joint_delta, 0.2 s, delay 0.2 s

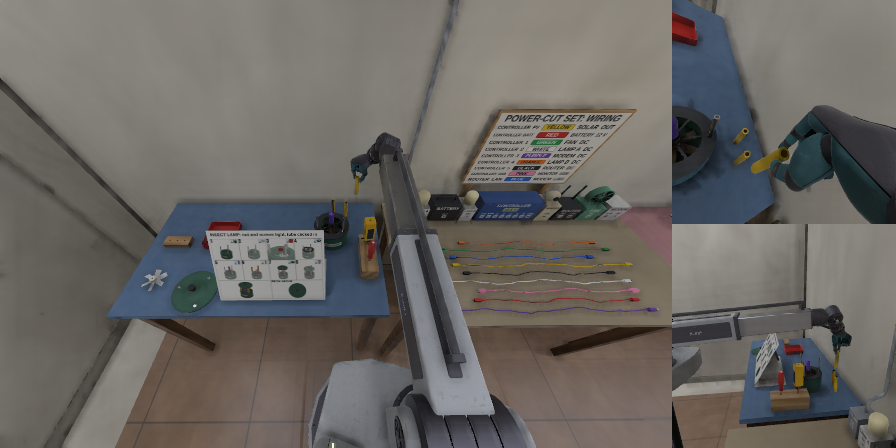R joints -16 94 268 25 -67 -46, 809 313 269, -1 -1 -100, 53 85 -1, 0, tips 16 33 122, 16 63 122, 7 34 79, -8 29 71, -17 31 64. Torso joints 717. Base. Camera 29 192 893, 62 17 -77, 27 -96 0

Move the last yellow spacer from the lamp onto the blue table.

R511438535514560469500t500504499i500497499m500500501r500500499l500500501 B500500500
